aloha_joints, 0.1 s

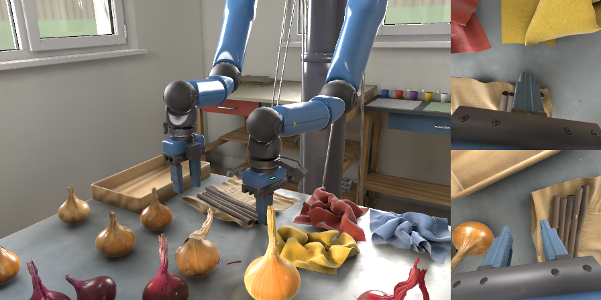R joints -18 34 64 0 -97 -63, 604 -43 68, 0 1 -100, -99 15 0, 45. L joints -6 22 73 0 -96 -95, 568 161 18, 0 0 -100, 98 -20 0, 0. Torso joints 656. Base. Camera 1262 589 452, -75 -58 -31, -60 80 -3
[-0.110, 0.389, 1.280, 0.004, -1.669, -1.666, 0.00, -0.316, 0.587, 1.113, 0.005, -1.699, -1.107, 0.48, 0.656, 0.000, 0.000, 0.000]

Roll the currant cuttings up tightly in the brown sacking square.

[-0.119, 0.390, 1.276, 0.005, -1.667, -1.656, 0.00, -0.316, 0.587, 1.112, 0.006, -1.699, -1.106, 0.48, 0.656, 0.000, 0.000, 0.000]
